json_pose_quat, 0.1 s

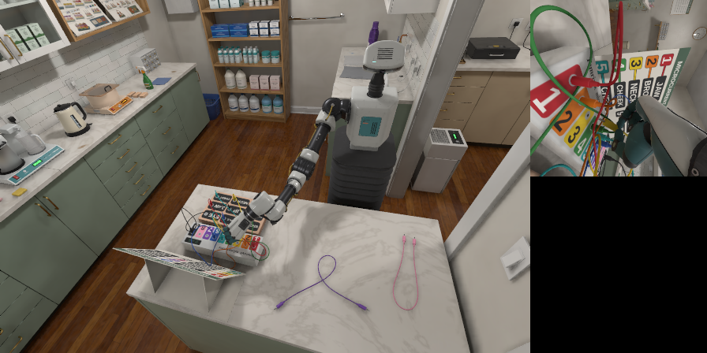R 669 -544 994, 0 -79 -62, 100 0 0, 0, tips 16 38 106, 19 53 109, 6 45 63, -10 43 56, -22 42 51. Base. Camera 1198 -136 1898, -69 -26 -68, -27 96 -9
{"arm": {"position": [0.669, -0.544, 0.994], "rotation": [0.308, 0.636, 0.636, -0.310], "gripper": 0.000, "thumb": [0.016, 0.038, 0.106], "index": [0.019, 0.053, 0.109], "middle": [0.006, 0.045, 0.063], "ring": [-0.010, 0.043, 0.056], "little": [-0.022, 0.042, 0.051]}, "base": [0.000, 0.000, 0.000]}

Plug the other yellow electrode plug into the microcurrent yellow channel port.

{"arm": {"position": [0.669, -0.544, 0.991], "rotation": [0.307, 0.636, 0.637, -0.310], "thumb": [0.018, 0.044, 0.103], "index": [0.020, 0.047, 0.105], "ring": [-0.011, 0.044, 0.056], "little": [-0.021, 0.041, 0.051]}}
